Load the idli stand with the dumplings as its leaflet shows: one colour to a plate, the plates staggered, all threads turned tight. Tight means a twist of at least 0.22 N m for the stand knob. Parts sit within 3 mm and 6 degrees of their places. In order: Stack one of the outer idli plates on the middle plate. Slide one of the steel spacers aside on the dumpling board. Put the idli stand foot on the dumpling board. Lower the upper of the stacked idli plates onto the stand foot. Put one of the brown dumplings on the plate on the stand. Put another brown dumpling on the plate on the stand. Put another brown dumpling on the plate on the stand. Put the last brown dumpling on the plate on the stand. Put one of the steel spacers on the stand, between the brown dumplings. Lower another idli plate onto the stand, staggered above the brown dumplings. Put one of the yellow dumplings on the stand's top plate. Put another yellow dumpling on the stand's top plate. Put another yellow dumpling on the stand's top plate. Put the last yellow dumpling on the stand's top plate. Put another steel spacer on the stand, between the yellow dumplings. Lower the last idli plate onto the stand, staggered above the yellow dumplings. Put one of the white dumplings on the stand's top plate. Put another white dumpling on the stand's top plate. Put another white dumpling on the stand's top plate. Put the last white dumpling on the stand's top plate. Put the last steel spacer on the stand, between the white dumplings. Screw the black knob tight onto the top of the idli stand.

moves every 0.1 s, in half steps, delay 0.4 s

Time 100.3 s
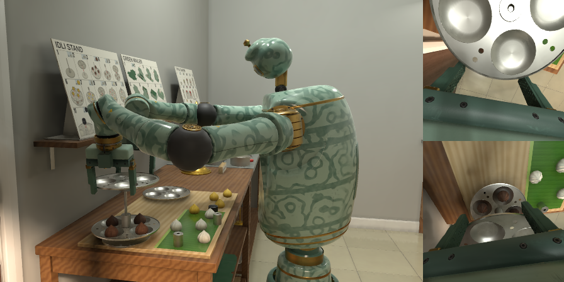C508 R438569529499599485600500490096e492522586 L433568483501599516600500491095e486528429

R505514492 L505512510
L505506510
hold
hold
R503522492498498502500 L503522510
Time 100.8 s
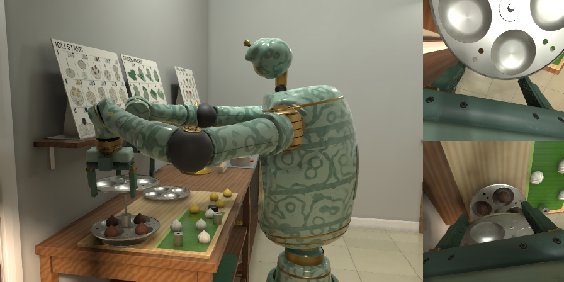C508 R438572529499599485600500490096e492524586 L433570483501599516600500491095e487530429

R503546492 L503548510504500500500
R503560492 L503562510
R503560492 L503560510
R503558492500498502500 L505556510
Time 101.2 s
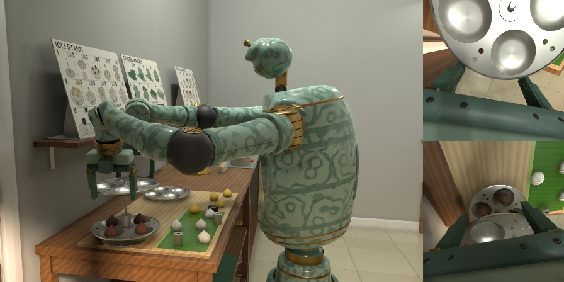C508 R438572529499599485600500490096e492525587 L433571483501599516600500491095e487531429

R503552492 L505552510
R503538492 L505540510504500502500
R503526492 L503526510
L503512510
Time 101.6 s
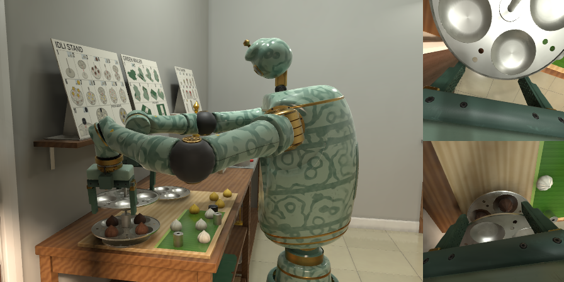C508 R438585529498599485600500490096e492532586 L433584483501599516600500491095e488536428

R503502492
hold
hold
R504500498498498500506 L502498504502500500507
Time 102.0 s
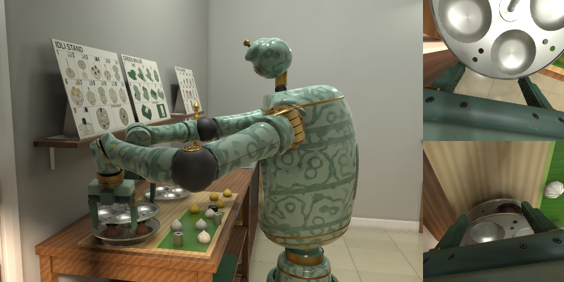C508 R438593529498599486600501490096e493536586 L433592483501599517600501491095e489539428

R504500504498498500514 L502498498502500500515
R505498512 L501498490
R503494516 L501494486
R503470510 L499472490
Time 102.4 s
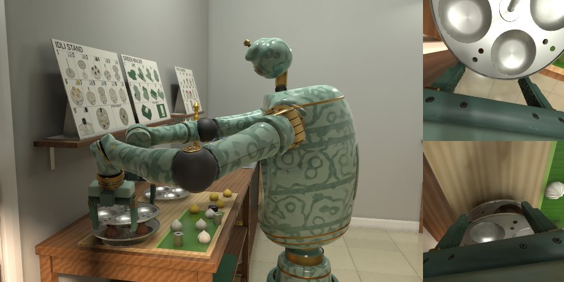C508 R439593529498599485600501491102e493536586 L433592483500599517600501491097e489539428

R507448512 L504448500500500500491
R528444534 L527438520502498500500
R550458563e497500604 L553444541502496498494
R561474582498502498500 L570462556502496498500
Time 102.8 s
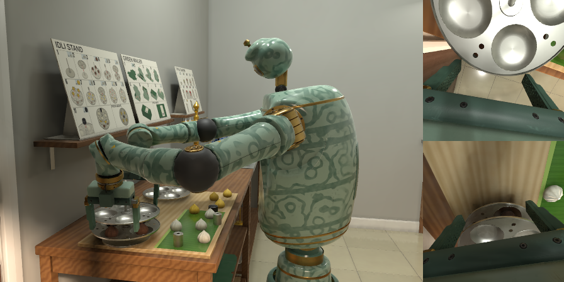C508 R439591531498599485600501491110e492535590 L433590481501598518600501491110e490538427

R564486586 L578480563502498500493
R566490586 L580494567502498500500
R568492586 L577500571502496498493
R568492586 L571504580504496498500
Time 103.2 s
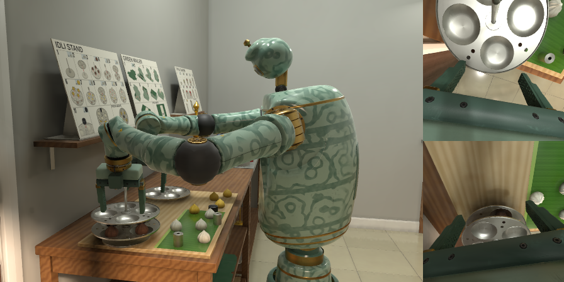C508 R447582542497599484600502491110e492534609 L442579488500598519600501493096e491534425

R566490588 L564508586504496498494
R566490586500502498500 L558514589
R566492586 L552516591502498500494
R568492588 L546520593502498500500
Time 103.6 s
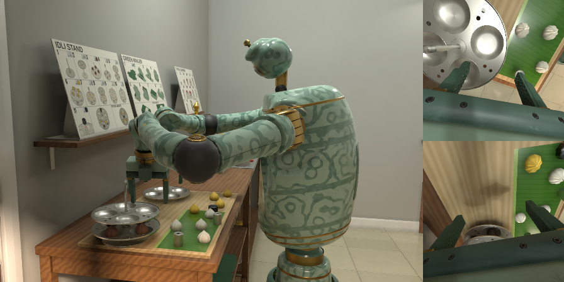C508 R461580560497599484599502490110e498535631 L457579503500598521600501496082e489534427

R568490588 L542520594504498500494
R566490586 L540522594504496500500
R565490584 L540522594504496500493e465530586
R566490586500502498500 L540522594
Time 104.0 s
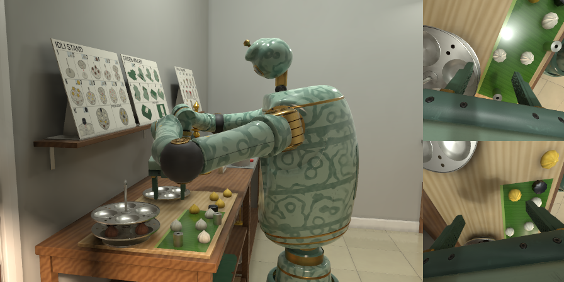C508 R474577579496599484599502489110e510536650 L468583522500598522600501498070e479537440

R566492588 L540522594502498500494
R566492586 L540524594502496500500
R566490586 L538528588504496500496
R566490586 L528534566
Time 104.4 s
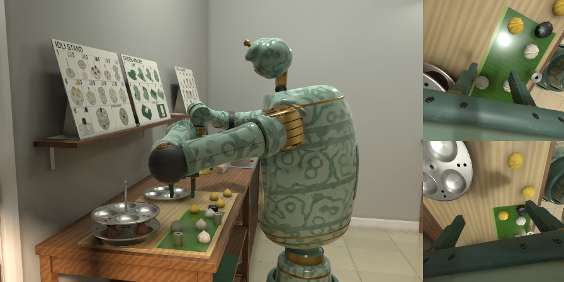C508 R488575597497599484599502489110e527534666 L476588542500597524600500500057e471543458

R566490586500502498500 L517540539
R566490586 L507528516502498500500
R566490586
R568490588 L500500500
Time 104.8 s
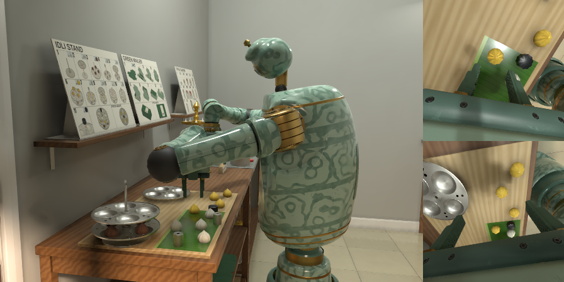C508 R502573615497599484599501488110e551530677 L484594560500597525600500503047e469547476

R566490588
R566490588
R566490586500502498500e608472467
R566490586
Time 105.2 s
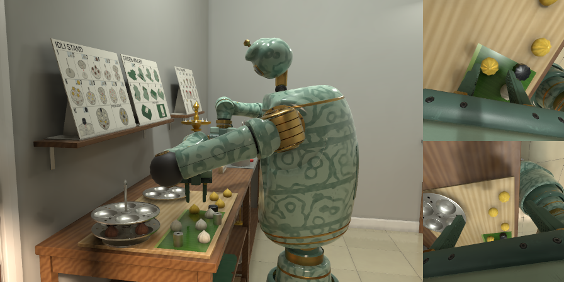C508 R515571633497599483599501488110e579523678 L485598562499597525600500503047e469550478

R566490588
R566492588502502500500
R566490586
R561490578e546482465
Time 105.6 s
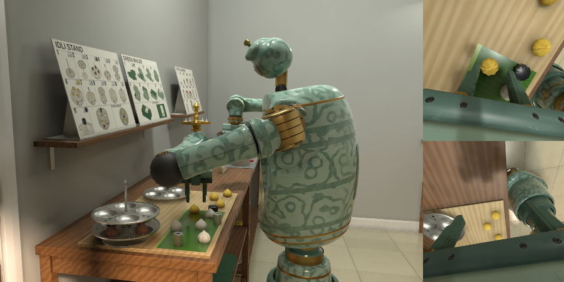C508 R529569651497598483599500487110e602517672 L484597562499597526600500503047e470550478

R552492567e527490476
R531496542e513492487
hold
hold
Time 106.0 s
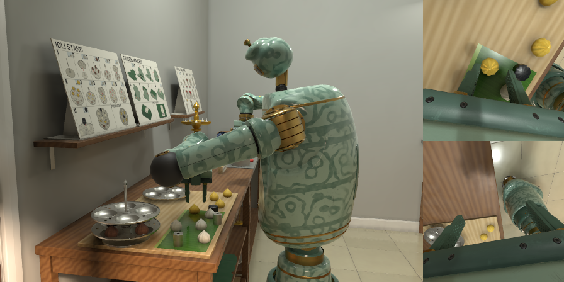C508 R540567666497599483599501486110e612513665 L485598562499597526600500503047e470550478

hold
L494518502
L488534507
L492540505
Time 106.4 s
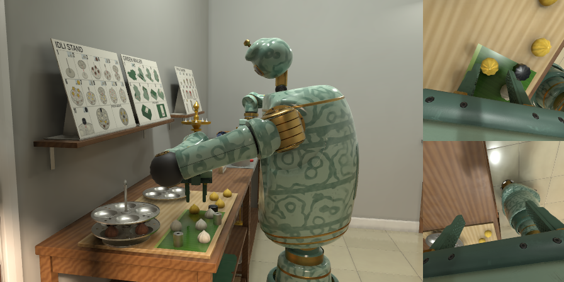C508 R546567673497599483599500486110e617511661 L485598562499597526600500503047e469550478

L496536502500500502487e514532497
L500524500
L500510500
hold
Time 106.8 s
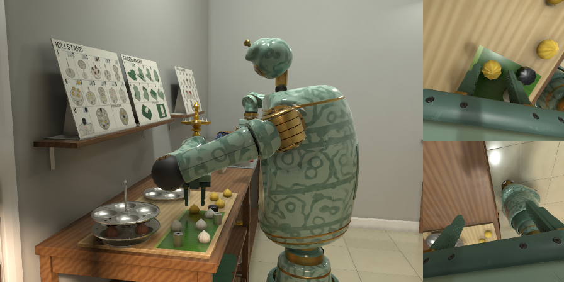C508 R546567673497599484599500486110e617511661 L483603563500597525600500503047e471554478

hold
hold
hold
hold
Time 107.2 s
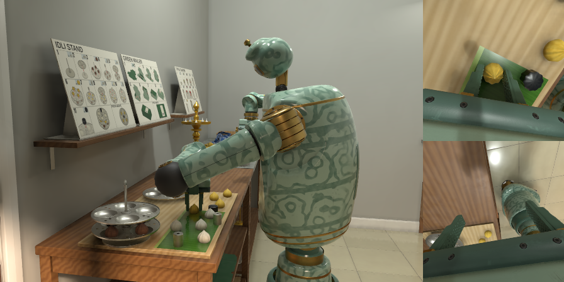C508 R546567673497599484599500486110e617511661 L483606563499597525600500503035e472557478

hold
L502498500
L502494500
L500488500
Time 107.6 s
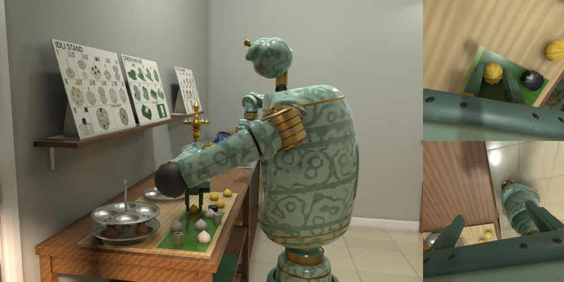C508 R546567673497599484599500486110e617511661 L483606563499597525600500503034e472557478

L500478498
L500460498500498500500
L498444494500494500500
L482438475500478500500
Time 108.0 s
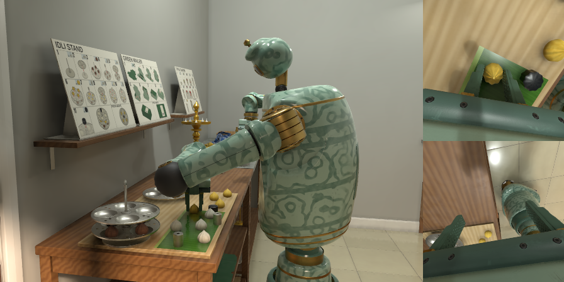C508 R546567673497599484599500486110e617511661 L483605563499597525600500503034e472556478

L467440450500462500500
L455450429500458500500
R500498500 L449460419500460498500
L447466415500460498500
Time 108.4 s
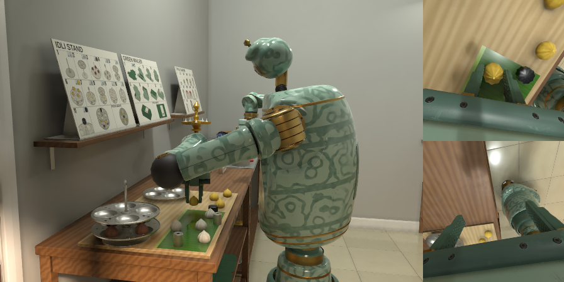C508 R546567673497599484599500486110e617511661 L482597562498597526600500507034e470551478

L445468415500460500500
L446470413498458500500
L446470413498458500500e526474430
L446470413500458500500
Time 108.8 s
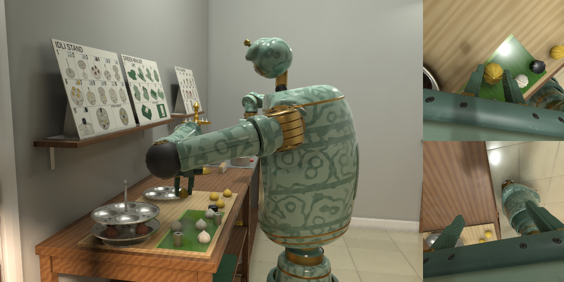C508 R546567673497599484599500486110e616511662 L471586545490597524592500539034e470539460

L444470413500458500500
L444476413498456500500
L449490419498458500500
L466518444500464500500
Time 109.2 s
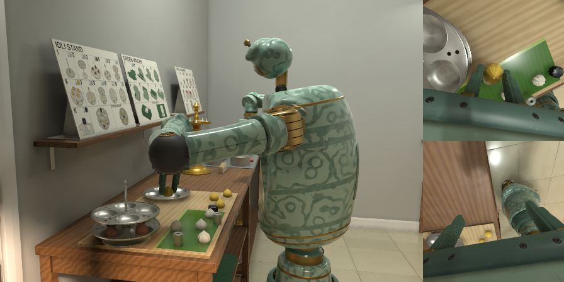C508 R546567673497599484599500486110e616511661 L460580527483597520576500565034e475533445

L484538471500472500500
L495532490498484500500
hold
hold
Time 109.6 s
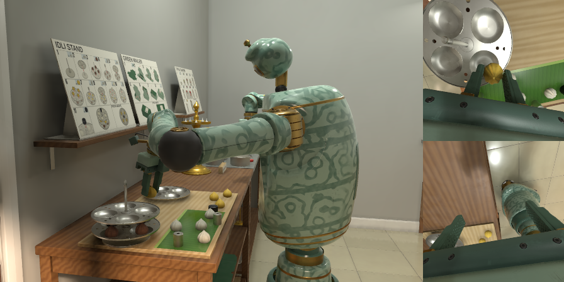C508 R546567673497599484599500486110e616511661 L450578511478597514553500584034e482531434

hold
L498512500
L496524502
L498528502
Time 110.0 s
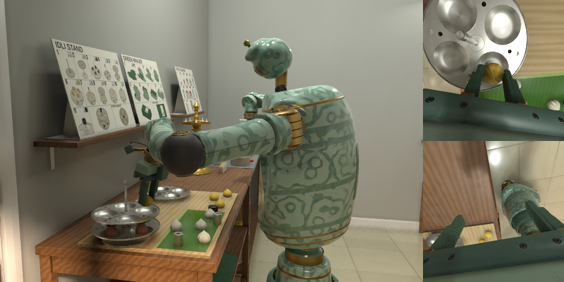C508 R546567673497599484599500486110e616511661 L449582510477597512547500588034e482532434

L500524500500500500507
L502514498
hold
L500500500
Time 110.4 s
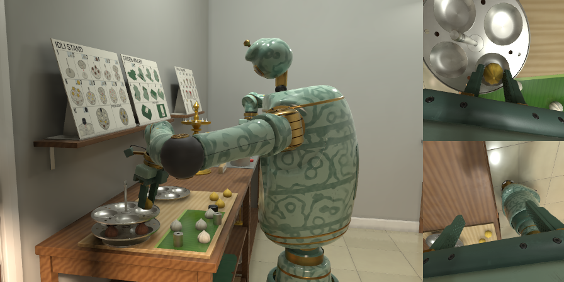C508 R546567673497599484599500486110e616511661 L449586510477597512547500588034e482534435

L500496500
L500472500
L504448504
L526446526498506498500
L549462553498512494500
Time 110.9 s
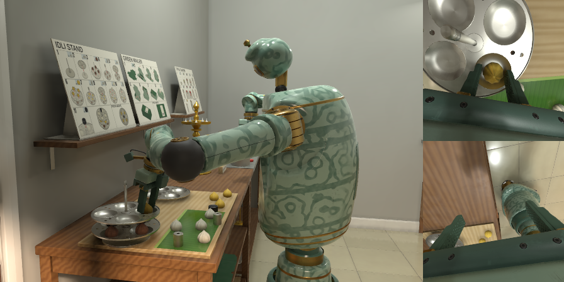C508 R546567673497599484599500486110e616511661 L449588510477597512547500588041e482535435

L563488570495514492500
L567508576495512492503
L569518578496510494500
L571518578498510494500
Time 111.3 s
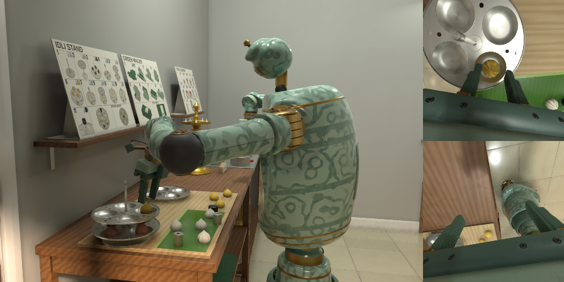C508 R546566673497599484599500486110e616511661 L452579514479597512550500587041e479530439

L571518578498510494500
L571518578498510494500e474508594
L571518576496512494500e480512599
L571518576496512494500
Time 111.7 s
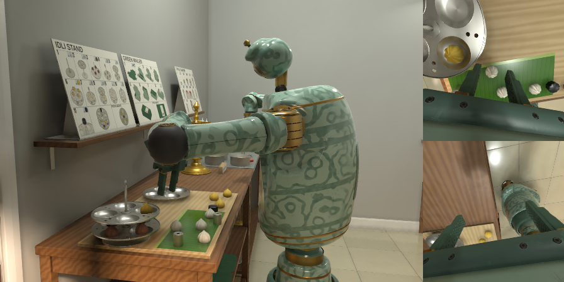C508 R546567673497599484599500486110e616511661 L466581530484598510557501582044e470529455

L571520576498510494500
L569520578498510494503
L569518578498512494500
L569518576498512494500e517518603
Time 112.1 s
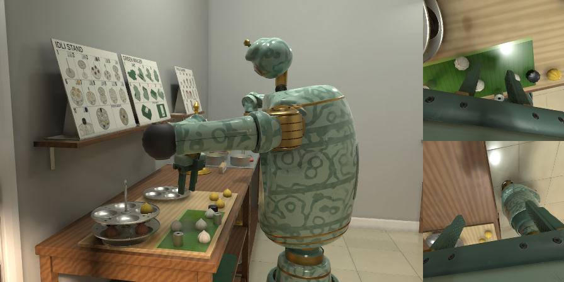C508 R546567673497599484599500486110e616511662 L481585546489599508563501577044e466530476

L569520576498510496500e522520601
L565522572498510496500e528518592
L550532555498510496500e528528568
L532538532498508496500e522536539
